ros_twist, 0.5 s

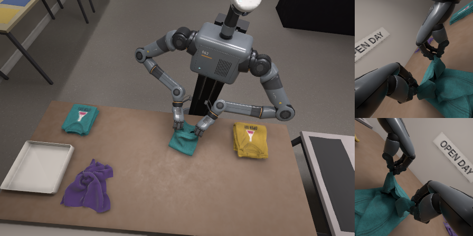R 402 -77 126, 26 1 -96, 84 50 23, 0, tips 17 44 121, 25 58 124, 6 59 125, -13 53 121. L 393 57 132, 26 -1 -97, -89 40 -24, 0, tips 15 -49 120, 24 -55 124, 6 -54 124, -13 -50 121. Base. Camera 877 40 1085, -48 -13 -87, -39 92 7

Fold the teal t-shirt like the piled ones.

right_twist: {linear: {x: -0.080, y: -0.004, z: -0.073}, angular: {x: -0.01, y: -0.07, z: 0.00}}
right_gripper: {position: 0.000}
right_thumb: {thumb_x: 0.000, thumb_y: 0.000, thumb_z: 0.000}
right_index: {index_x: 0.000, index_y: 0.000, index_z: 0.000}
right_middle: {middle_x: 0.000, middle_y: 0.000, middle_z: 0.000}
right_ring: {ring_x: 0.000, ring_y: 0.000, ring_z: 0.000}
left_twist: {linear: {x: -0.079, y: -0.003, z: -0.072}, angular: {x: -0.01, y: -0.08, z: 0.01}}
left_gripper: {position: 0.000}
left_thumb: {thumb_x: 0.000, thumb_y: 0.000, thumb_z: 0.000}
left_index: {index_x: 0.000, index_y: 0.000, index_z: 0.000}
left_middle: {middle_x: 0.000, middle_y: 0.000, middle_z: 0.000}
left_ring: {ring_x: 0.000, ring_y: 0.000, ring_z: 0.000}
cmd_vel: {linear: {x: 0.000, y: 0.000}, angular: {z: 0.000}}
